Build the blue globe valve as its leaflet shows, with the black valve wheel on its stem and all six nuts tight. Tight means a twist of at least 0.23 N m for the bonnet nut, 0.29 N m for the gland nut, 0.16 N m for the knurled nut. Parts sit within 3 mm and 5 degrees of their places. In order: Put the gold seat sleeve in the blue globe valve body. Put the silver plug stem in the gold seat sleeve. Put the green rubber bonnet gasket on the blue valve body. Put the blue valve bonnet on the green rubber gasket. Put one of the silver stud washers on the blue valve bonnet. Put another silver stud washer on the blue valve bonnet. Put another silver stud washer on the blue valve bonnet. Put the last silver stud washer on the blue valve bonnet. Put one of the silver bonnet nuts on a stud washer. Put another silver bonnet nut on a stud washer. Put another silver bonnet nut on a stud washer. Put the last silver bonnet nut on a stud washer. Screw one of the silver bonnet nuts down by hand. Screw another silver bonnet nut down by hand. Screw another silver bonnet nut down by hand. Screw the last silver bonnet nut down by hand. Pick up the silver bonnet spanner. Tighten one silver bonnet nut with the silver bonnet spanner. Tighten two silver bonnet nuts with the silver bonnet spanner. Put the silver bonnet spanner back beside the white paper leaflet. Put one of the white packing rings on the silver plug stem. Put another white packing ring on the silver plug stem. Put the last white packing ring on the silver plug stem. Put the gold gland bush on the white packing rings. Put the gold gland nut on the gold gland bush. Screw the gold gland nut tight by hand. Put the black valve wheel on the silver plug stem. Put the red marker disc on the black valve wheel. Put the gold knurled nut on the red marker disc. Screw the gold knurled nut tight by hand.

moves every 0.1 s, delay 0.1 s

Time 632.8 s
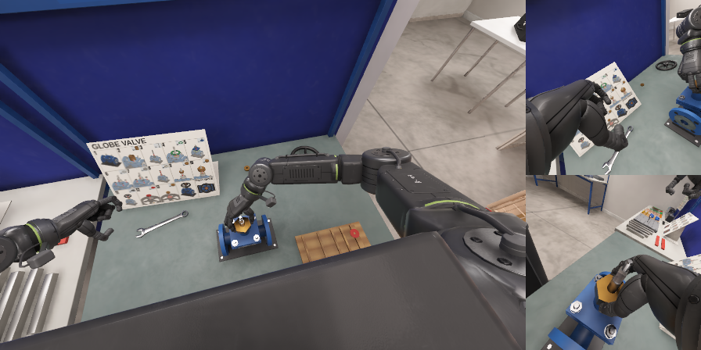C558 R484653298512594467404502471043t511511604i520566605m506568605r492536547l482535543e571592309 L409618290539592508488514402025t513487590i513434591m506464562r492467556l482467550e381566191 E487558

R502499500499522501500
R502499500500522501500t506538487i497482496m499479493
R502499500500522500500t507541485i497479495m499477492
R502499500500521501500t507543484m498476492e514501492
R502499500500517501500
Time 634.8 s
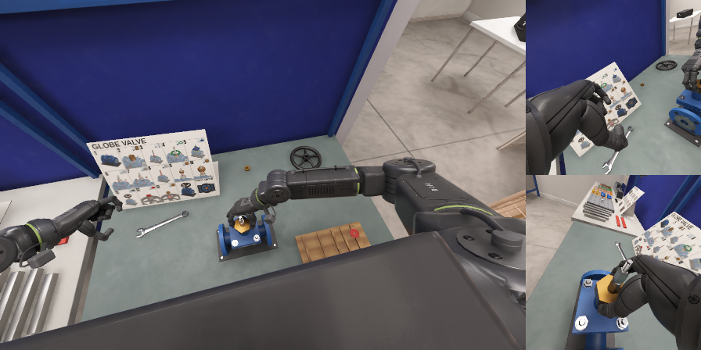C558 R484653298495594466402502519047t512509604i520568605m505569606r492536547l482535543e581593303 L409619290539592508488514402025t513487590i513434591m506464562r492467556l482467550e381566192 E487558

Rt501492500i499508500m500508500r500499503l500499503
Rt501494500
Rt500498500i500504500m500503500r500499506l500499505
Ri500499500m500498500r500499504l500500503
Rr500500503l500500502
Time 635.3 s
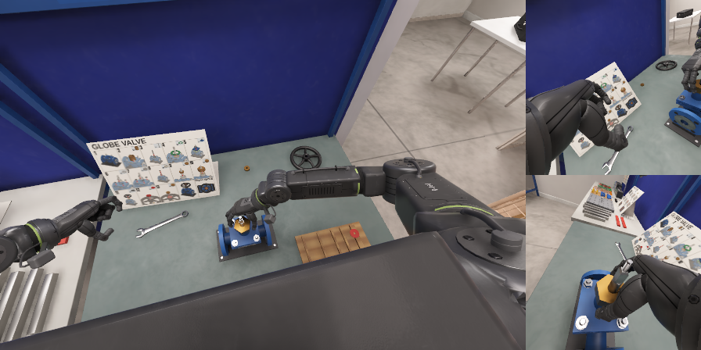C558 R484653298495594465402502519061t513503605i520576605m505577606r492535551l482534546e581593303 L409619290539592508488514402025t513487590i513434591m506464562r492467556l482467550e381566191 E487558

Rt500501500r500499503l501499502
Rl501499502
Rm500500499
Rl500500501
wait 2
R501500500500493500500
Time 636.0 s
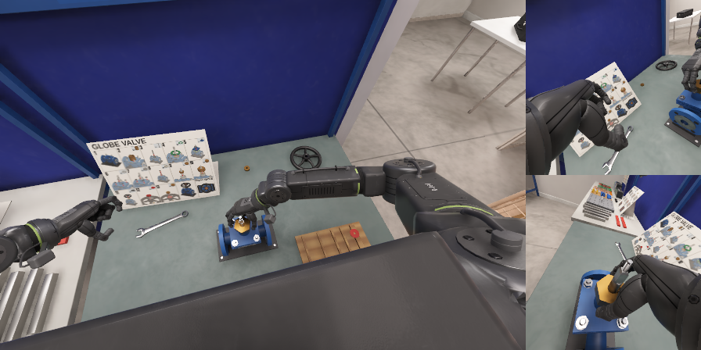C558 R484653298495594465402502519058t513504605i520574606m505574605r492533555l482533550e581593303 L409619290539592508488514402025t513487590i513434591m506464562r492467556l482467550e381566191 E487558

R501500500500487501500t500502500i500498500m500497500
R500500501500488501500t500508500i500492500m500492500
R500499500t500512500i500489500m500488500
Rt500511500i500489500m500490500
Rt500507500i500499500m500498500
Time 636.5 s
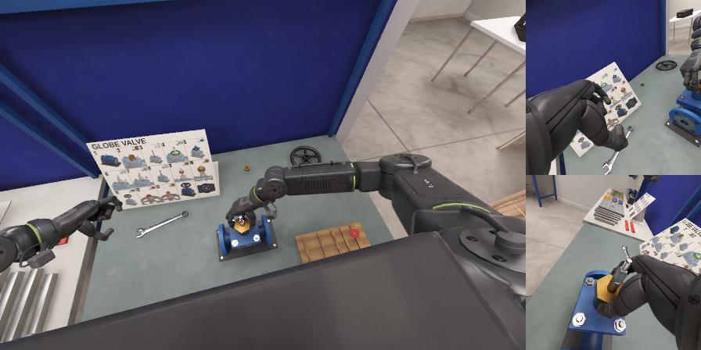C558 R484653298498594465400501507046t513509605i520567606m505568605r492533555l482533550e579592305 L409619290539592508488514402025t513487590i513434591m506464562r492467556l482467550e381566191 E487558

Rt501524495i499492498m500491497r500500498l500500498
Rt503539488i498484496m500483494
Rt503541485i498481495m499480493r500500497l501500498
Rt503542483i498477494m499476492l501501498
Rt503542484r500500498
Ri498477495r500500498l500500498
Rr500500498l500500498
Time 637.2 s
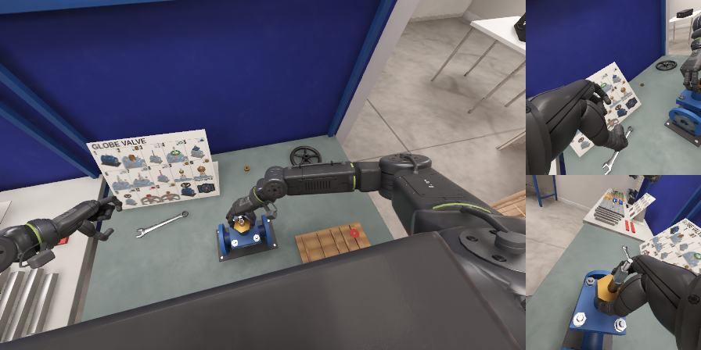C558 R484653298498594465400501507043t513512605i520566605m504567605r492533552l483534547e579592305 L409619290539592508488514402025t513487590i513434591m506464562r492467556l482467550e381566192 E487558

Rt503541485i498479495m500478493r500500498
Rt502539487i498481496m501480494r500500498l500500498
Rt502536488i499482496m501481494
R502499500500507500500t502535489m500481495r499501498l500501499
R502499499500514500500i498483497m500482495l500501499
R502499499500519500500t501534490
R502499499500521500500r500501499l500501499
